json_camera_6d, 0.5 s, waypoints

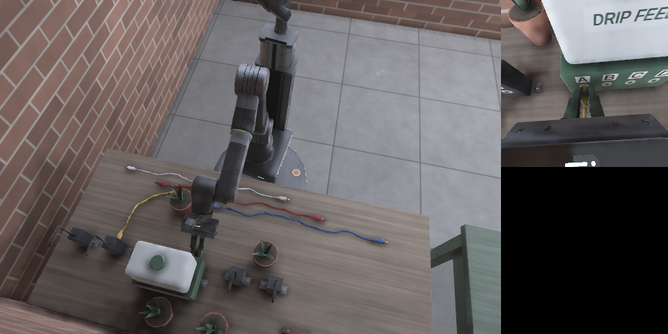R -176 278 1071, -16 94 29, -97 -20 11, 14. Base. Camera 1981, 0 -48 -88
{"arm": {"position": [-0.176, 0.278, 1.071], "rotation": [-0.163, 0.267, -0.950, -0.974, -0.199, 0.111], "gripper": 0.014}, "base": [0.000, 0.000, 0.000]}

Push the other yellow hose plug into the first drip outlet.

{"arm": {"position": [-0.179, 0.290, 1.065], "rotation": [-0.160, 0.245, -0.956, -0.973, -0.202, 0.111], "gripper": 0.000}, "base": [0.000, 0.000, 0.000]}
